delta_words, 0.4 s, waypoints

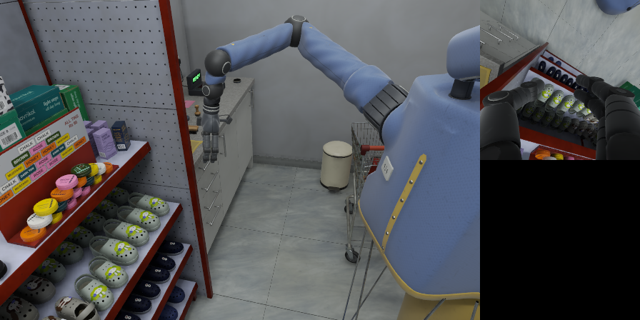R -162 662 1118, -17 98 -3, 24 1 -97, 56, tips 0 -40 176, 15 38 178, -15 38 178. Base. Camera 1803, -3 53 85, 100 5 0

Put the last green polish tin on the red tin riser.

R right 1 away 1 tipaway 0 open 1t500500500i500500500m500500500 B436431425
